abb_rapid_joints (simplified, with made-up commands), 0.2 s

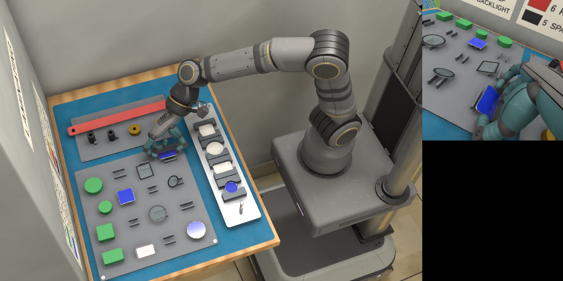R joints -7 8 -35 113 58 50 -51, 480 -60 828, 0 46 -89, 100 -3 -2, 31, tips 13 10 91, 13 69 91, 5 36 62. Torso joints 338. Base. Camera 614 655 1980, -18 -52 -83, -94 33 0
MoveAbsJ [-6.5,7.8,-34.7,113.2,58.0,49.5,-51.4], v10, fine, tool0;
g_MoveTo 30.6;
Set_thumb [12.7,9.7,90.8];
Set_index [13.1,69.4,90.8];
Set_middle [5.4,36.4,62.1];
Set_torso [337.7];
Set_base [0.0,0.0,0.0];

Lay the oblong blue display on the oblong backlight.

g_MoveTo 24.2;
Set_thumb [13.7,14.7,90.8];
Set_index [13.1,64.4,91.8];
Set_middle [5.5,36.8,61.7];
Set_base [0.1,-0.1,0.0];
